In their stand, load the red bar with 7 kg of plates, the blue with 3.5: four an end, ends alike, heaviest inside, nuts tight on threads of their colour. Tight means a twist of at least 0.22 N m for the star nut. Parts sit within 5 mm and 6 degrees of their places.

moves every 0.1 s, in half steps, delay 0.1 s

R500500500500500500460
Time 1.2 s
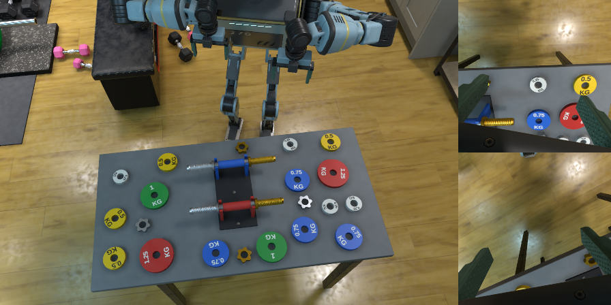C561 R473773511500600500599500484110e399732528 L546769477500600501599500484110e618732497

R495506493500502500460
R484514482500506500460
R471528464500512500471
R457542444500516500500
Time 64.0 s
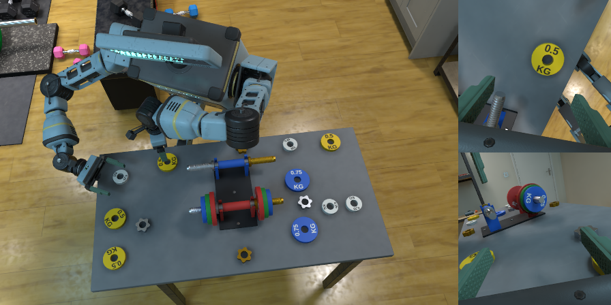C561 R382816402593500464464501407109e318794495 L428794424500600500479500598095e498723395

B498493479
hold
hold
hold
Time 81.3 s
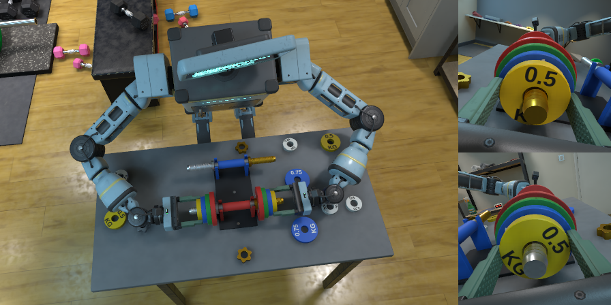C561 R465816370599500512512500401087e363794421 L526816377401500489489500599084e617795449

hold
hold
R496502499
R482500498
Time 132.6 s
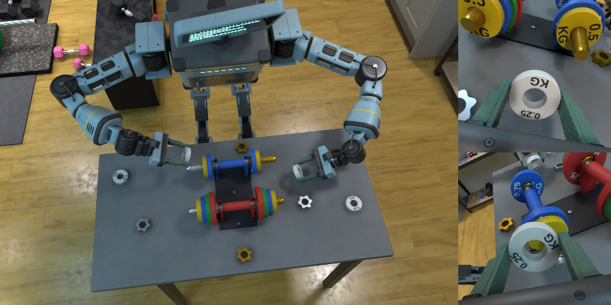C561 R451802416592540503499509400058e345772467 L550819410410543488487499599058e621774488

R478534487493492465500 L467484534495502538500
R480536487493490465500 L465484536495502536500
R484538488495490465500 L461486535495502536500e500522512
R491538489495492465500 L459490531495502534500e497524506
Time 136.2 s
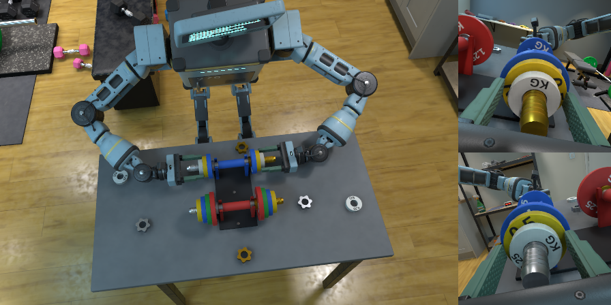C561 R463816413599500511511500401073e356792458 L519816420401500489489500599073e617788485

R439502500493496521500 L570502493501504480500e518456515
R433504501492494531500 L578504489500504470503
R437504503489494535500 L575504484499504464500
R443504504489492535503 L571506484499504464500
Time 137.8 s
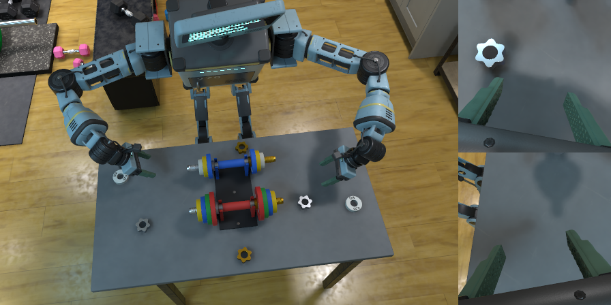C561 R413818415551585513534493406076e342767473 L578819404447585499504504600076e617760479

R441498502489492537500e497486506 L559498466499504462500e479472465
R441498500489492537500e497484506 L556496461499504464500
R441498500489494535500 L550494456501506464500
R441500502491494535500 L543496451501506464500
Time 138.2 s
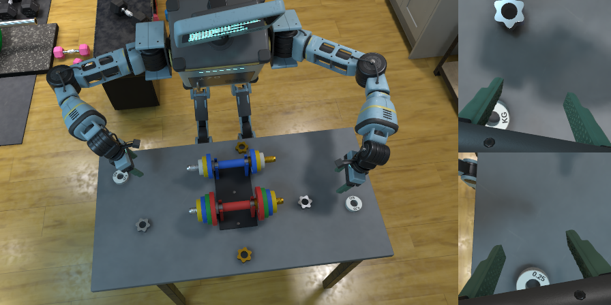C561 R402818415529595508540495409076e342765474 L589818397470595499508503600076e613756474

R441500500491494535500 L536496444499504462500
R454504500492494529500 L527502451498502467500
R469512502494496517500 L517512468499502480500
R484514502497498510500 L508514483499502490500
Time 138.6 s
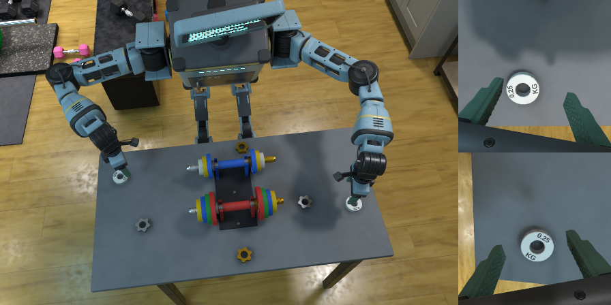C561 R390818416504600501545499411076e341764476 L597818386496600500511500599076e604754463

L503508494
hold
L500500500
hold
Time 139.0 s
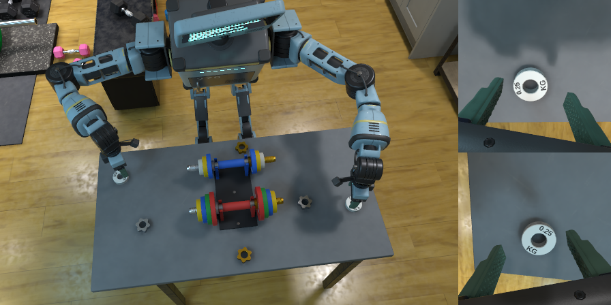C561 R388820416500600500545500411076e341765477 L598820384500600500512500599076e602754460

R496506499 L504506499
R491518495 L510518497
R483534490 L519536497
R478550487 L525552495500502500500
R478556487 L523556495
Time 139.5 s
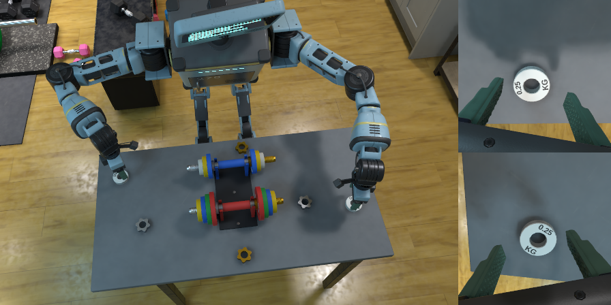C561 R385825414500600500545500411076e341766477 L601825383500600500512500599076e601759459

R487550492 L513550496
R494540497 L504540499
R498532500 L502532500
R500520500 L502520500
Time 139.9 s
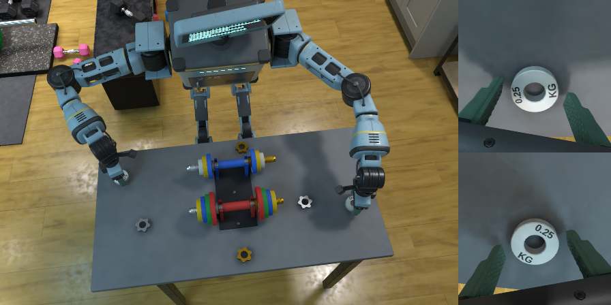C561 R382835413500600500545500411076e341768476 L604835382500600500513500599076e600763458

R500508500 L500510500
hold
hold
R500500500500500500460 L500500500500500500460
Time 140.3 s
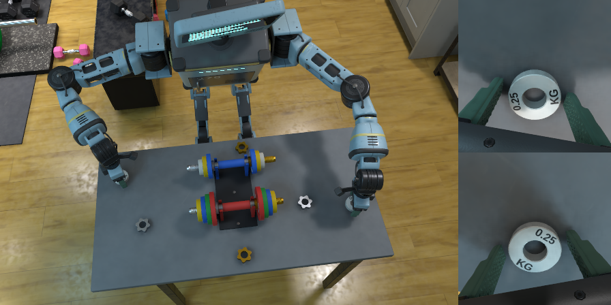C561 R382837413500600500545500411076e341768476 L604838383500600500513500599076e600765458

R500500500500500500460 L500500500500500500460
R500500500500500500460 L500500500500500500460
R500500502500500500460
R500500502500500500490
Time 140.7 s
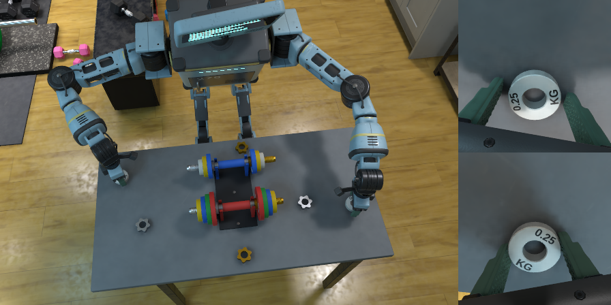C561 R382838413500600500545500411058e341768476 L604838383500600500513500599076e600765458

R500500500500500500490
R500500500500500500490 L500498500500500500460
L500498500500500500490
L500498500500500500490
L500498500500500500490
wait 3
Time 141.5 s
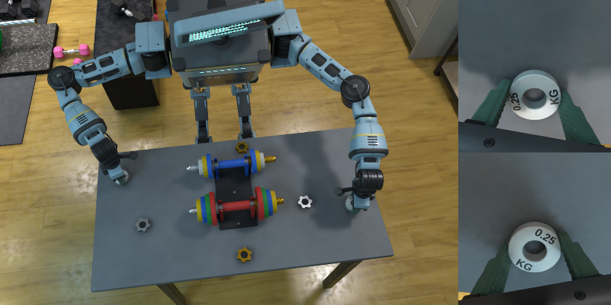C561 R382838413500600500545500411058e341768476 L604838383500600500513500599058e600765458

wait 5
R502482500 L500480500
R506464501502500498500 L495462503500500502500
R522460499504502484500 L476458515500498516500
R541464498508506471500 L456466526502496529500e525484526
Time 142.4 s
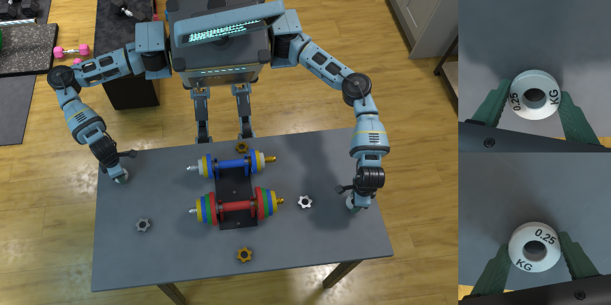C561 R384833413502600501545500411058e341768476 L603833383498600500513501599058e601763458

R549472497511508467500 L447476531501496535500e530492532
R553480497511506465500 L445484533501496538500e532502535
R553486497511506465500 L445488533501494538500
R551486497511506465500 L443488533501494538500
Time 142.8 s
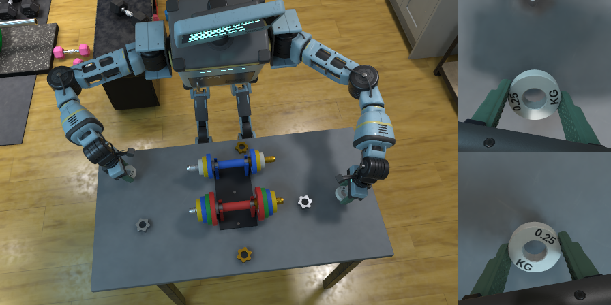C561 R396827412531595509539495408058e342768474 L590827391469595500508503600058e609762467

R551486499511508463500e503496490 L443488533501496538500
R551486499511508463500e503500494 L445490533501496538500
R551486497509508465500e503504492 L445488533499496538500
R551488497511506465500e506508489 L445488533499496538500
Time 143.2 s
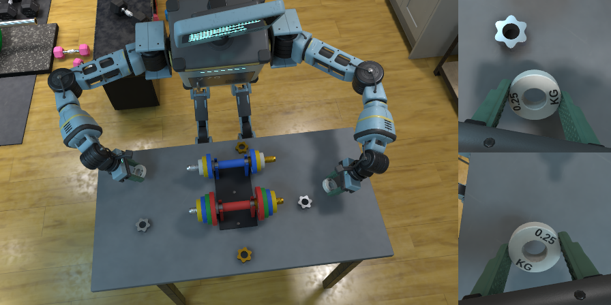C561 R407825412556582513533493406058e343768472 L578825398443582498504505600058e614765475

R549484497511506465500 L445486533501496536500
R549484499511506465500 L447484531501494536500
R549484499511508465500 L447486533501494538500
R549484497511508465500 L447486533501496538500
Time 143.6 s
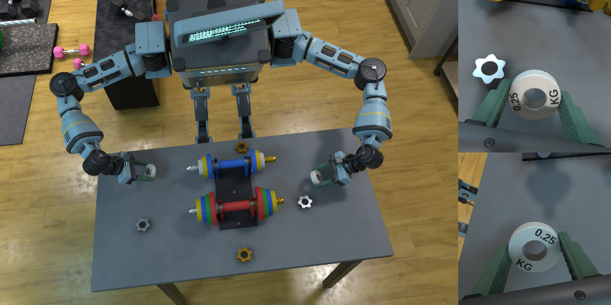C561 R417822411574565516527493404058e344770470 L567822404425566496499505600058e617769480

R549484497509506463500 L447486533501496538500
R549484499509506463500 L449484531499496538500
R547484498511508465500 L449484531499496536500
R547482498511508465500 L451482532501496536500
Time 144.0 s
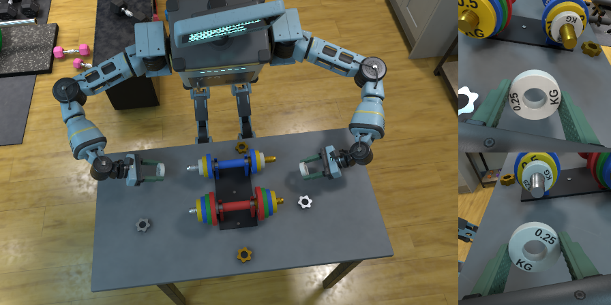C561 R428818410590541516520494402058e345774468 L556819411409542494495504600058e620774487

R546484500511506463500 L451482532501496538500e505518521
R548488503511506463500 L449484533501496538500e504518517
R550490503511506465500 L445486531499496536500
R552494505511506467500e516530484 L444490529500496532500
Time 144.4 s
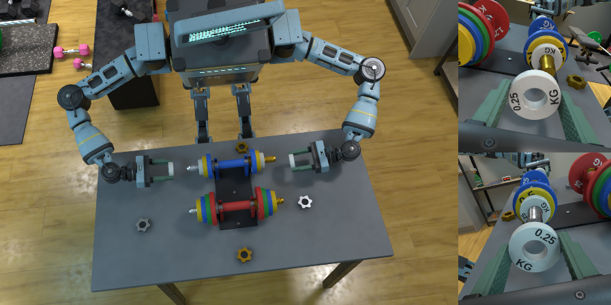C561 R440815410598511513514498401058e348782464 L543815419401512490490501600058e622780492

R548500505507504479500 L451496519501498524500
R540508505503502490500 L460504509500498512500
R524506505 L478504501
R506500503500500498500 L494500501500500502500
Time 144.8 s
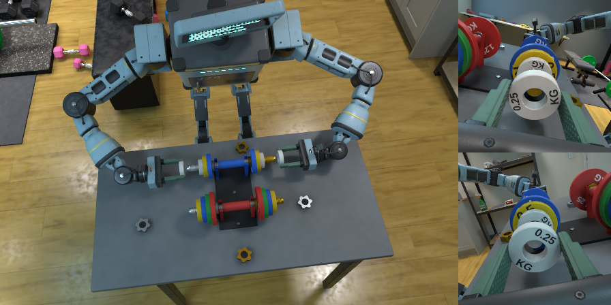C561 R448816411599500512512500401058e351785462 L535815421401501488488500599058e621784492

R500498500
L500500500
R502498500 L498500500
R510498501 L490502499
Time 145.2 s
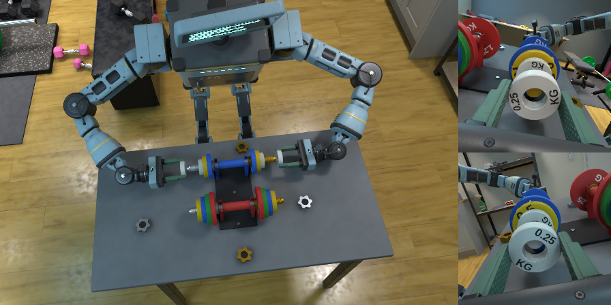C561 R448816411599500512512500401058e351786462 L535815421401500488488500599058e620784491

R522500501 L478502497
R538500503 L462502495
R548500507 L452500493
R548500507 L452500495
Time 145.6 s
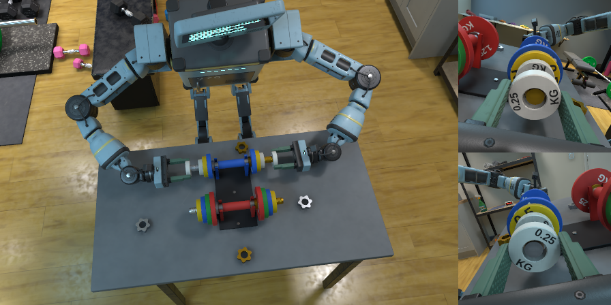C561 R454816411599500512512500401058e353787460 L528816420401500489489500599058e619786489

R538500505 L460500497
R522498503 L478498497
hold
hold
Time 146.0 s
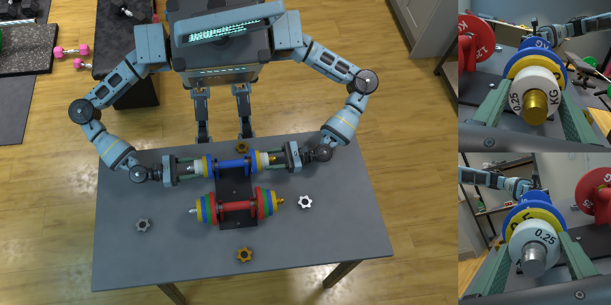C561 R461816412599500511511500401058e356789457 L522816420401500489489500599058e617788486

R502500500500500500515 L498500500500500500515
hold
hold
hold
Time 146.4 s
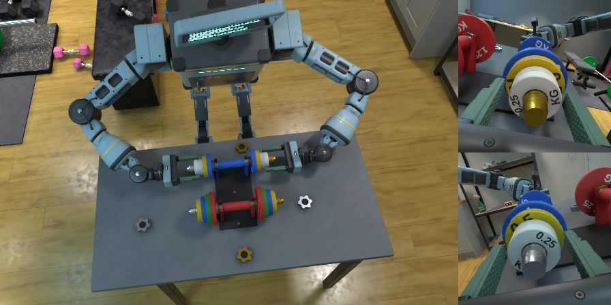C561 R461816412599500511511500401073e356789457 L522816420401500489489500599073e617788485

R496500499 L504500501
R486500498 L518500502
R472500496e489486507 L533498507498502498500e510484514
R455502488499502510500 L540488518494506487500e519466523
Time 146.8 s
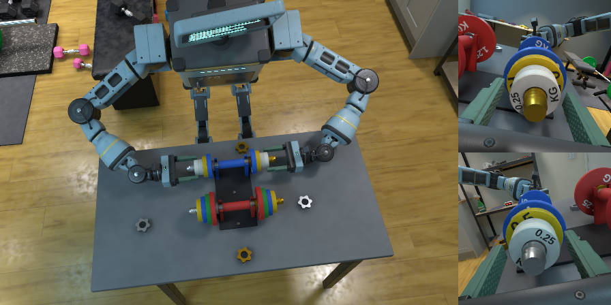C561 R459816412599500511511501401073e355789458 L524816420401501489489500599073e617788486

R442504478499502520500 L540476530491512479493e522452527
R441506474498502528500 L531470537488516472500
R449506473498500530493 L519472535488516470500
R455506472498500532500 L510476532488516470500
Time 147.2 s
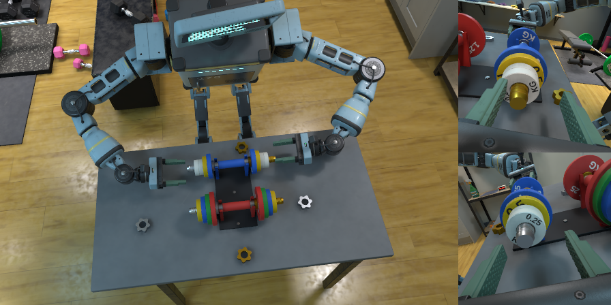C561 R447817407598516510510501400073e351782460 L532811427401517497499509600066e622779491

R456506470500502532500 L502482529488518470500
R457504472500502532500 L496486528488518472500
R457506472498502532500 L492492525488516472500
R458504470498502532500 L487496522488516470500
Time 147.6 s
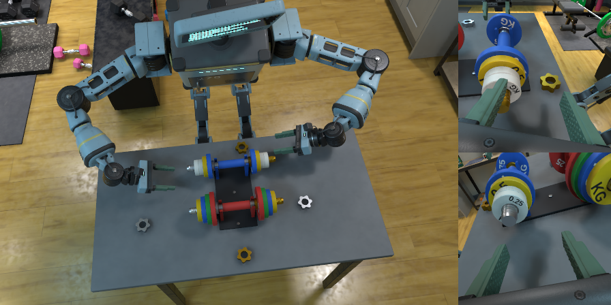C561 R437818400590542508508502400066e350774460 L532807434409541508516518597066e623770493

R460504470498502532500 L483498522488516470500
R460504468498502532500 L479500519486518470500
R462504469500502532500 L477502519486518472500
R462504469500502532500 L475504517488516472500e483470463
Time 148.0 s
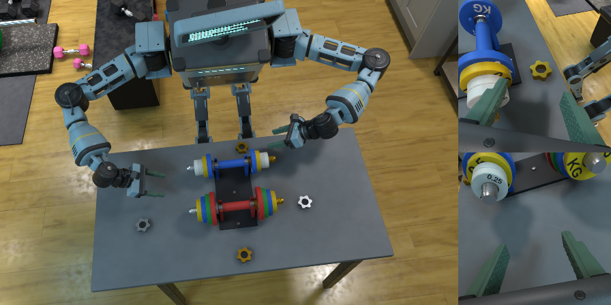C561 R429819395580560507506503400066e351770458 L528807438421559513531522593066e622767490

R462504469498502532500 L473506517488516470500
R464502469498502532500 L470508516488516470500
R466502467498502532500 L468512516488516470500
R468502467498502532500 L468510512486516472500
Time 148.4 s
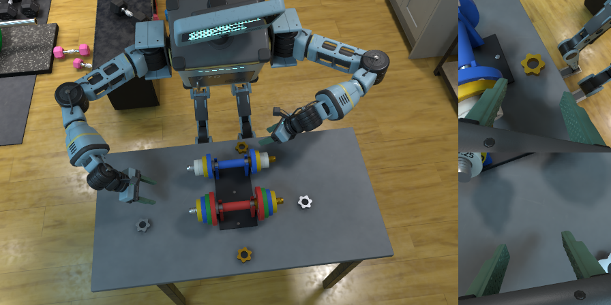C561 R421820388563578505504503400066e353765454 L522809442438577515547521586066e618760481

R470502466498502532500 L468510512486516472500
R475500464497502534500e528470470 L464512511488516470500e452460439
R477498464499502534500 L462514511488516470500e438456435
R481496463500504532500 L462514511486516470500e436458439
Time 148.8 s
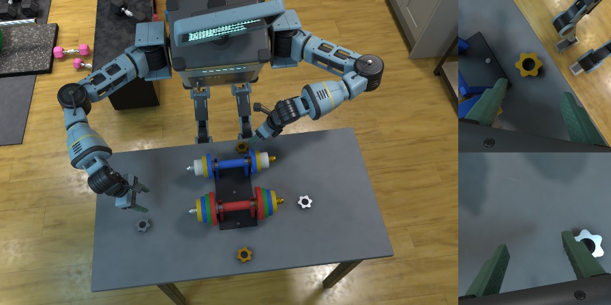C561 R414820379539592503501503400066e361759447 L513812445462591513563516576066e606751465

R487498460498502532500 L460514511486516472500e426462439
R496498457498502532500 L458516508488516472500e415462440
R502498456498502532500 L458516508488516470500
R506498456498502530500 L458518508488516472500
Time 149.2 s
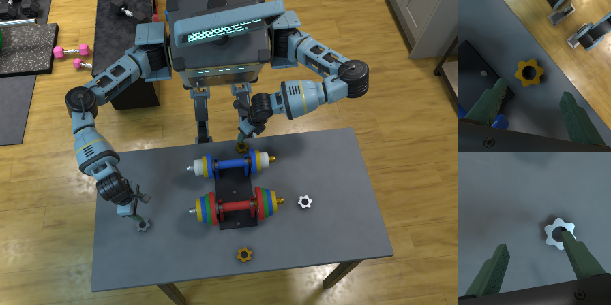C561 R412819371519598501499502400066e368755441 L505815447481598507574509567066e593744455

R508502459498502528500 L463520507487514474500
R508508471499502520500 L473522504491510481500
R506514487498500512500 L483522504495508489500
R501510494 L494514503499504496500
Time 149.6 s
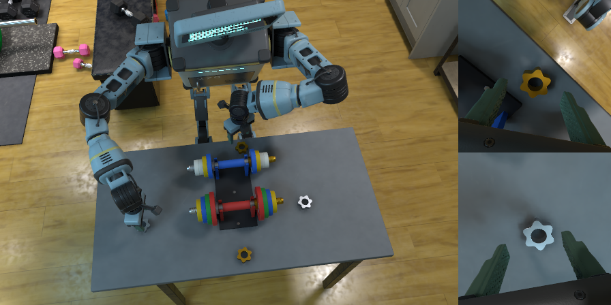C561 R414821363501600500497500400066e382754432 L498821448500600500581500559066e571740445

hold
L500500500
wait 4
L500502500
hold
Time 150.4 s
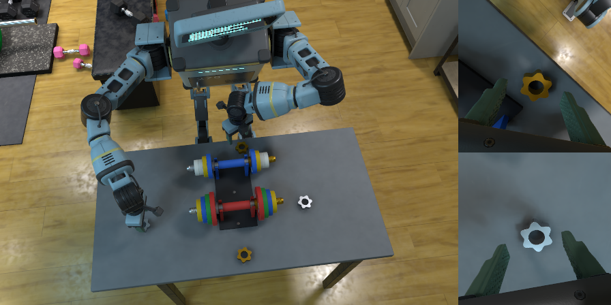C561 R414821363500600500498500400066e382754432 L498821448500600500581500559066e570740445

hold
hold
R496512501500504500500 L505510497
R492524501500506500500 L511524491500498500500
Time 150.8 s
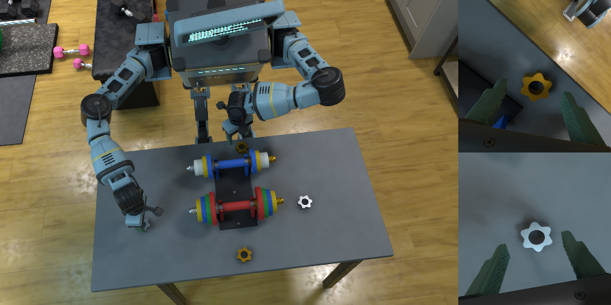C561 R413822363500600500496500400066e382754432 L498822448500600500581500559066e571741445

R486540500500508500500 L518540488500496500500e510520497
R486550500500508500500 L520552487e506522497
R490548501500506500500 L514550490500498500500e505524495
R494540501 L507540495
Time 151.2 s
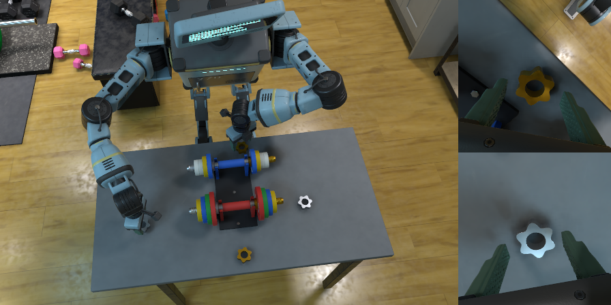C561 R411832363500600500491500400066e381759432 L502832446500600500580500560066e572746444

R498528500 L502532498
R500526500 L502526502
R502512500 L500514500
R502504500 L500504500
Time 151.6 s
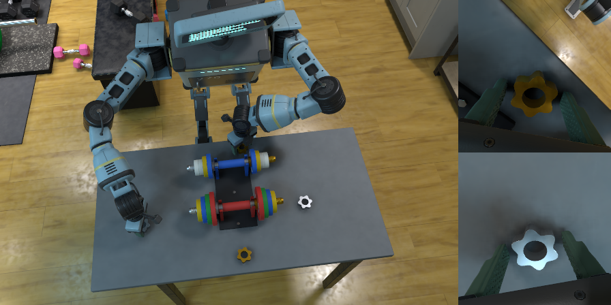C561 R411837363500600500491500400066e382762431 L502838445500600500579500561066e572749443

R500500500
R500500500500500500460 L500500500500500500460
R500500500500500500460 L500500500500500500460
R500500500500500500460 L500500500500500500460
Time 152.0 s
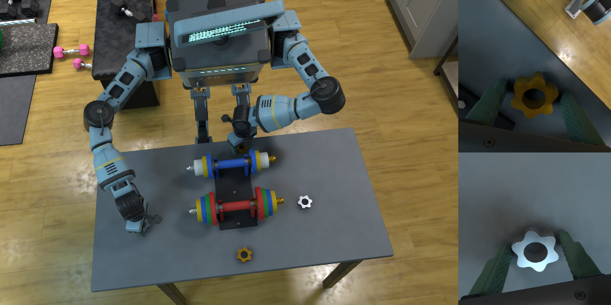C561 R411837363500600500491500400053e382762431 L502838445500600500579500561058e572749443

R500500500500500500460 L500500500500500500460
R500500500500500500490 L500500500500500500490
R500500500500502500490 L500500500500500500490
R500500500500502500490 L500500500500500500490
hold
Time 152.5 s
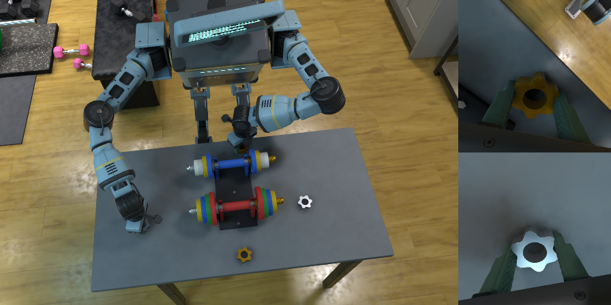C561 R411837363500600500490500401045e382762431 L502838445500600500579500561045e572750443

hold
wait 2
R500488500 L500482500
R502474502500498498500 L500462500500498502500
R509464511500498488500 L502442500505494511500
